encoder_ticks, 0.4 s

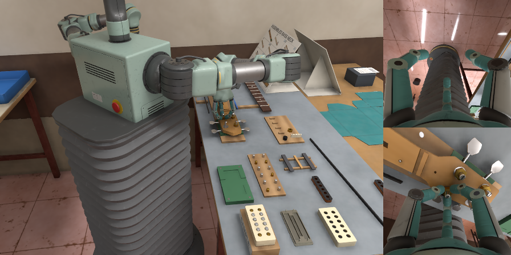R joints 87 34 -104 121 -132 97 14, 408 -131 53, 4 -4 -100, -69 -72 0, 13, tips 0 -14 146, 13 7 146, -12 8 145. L joints 87 74 -76 122 -127 123 -4, 380 373 188, 0 -1 -100, 98 -18 0, 80, tips 0 48 147, 42 -24 146, -41 -24 146. Torso joints 371. Base. Camera -516 -736 709, 64 54 -55, 64 -77 -2
3039,2430,870,3429,545,3146,2207,13,0,-14,146,13,7,146,-12,8,145,3041,2886,1180,3436,597,3450,1998,80,0,48,147,42,-24,146,-41,-24,146,371,0,0,2048

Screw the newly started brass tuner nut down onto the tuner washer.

2940,2442,997,3431,448,3285,2813,0,0,0,138,-6,-3,134,6,-4,134,3041,2886,1180,3436,598,3450,1998,80,0,48,147,42,-24,146,-42,-24,146,371,0,0,2048
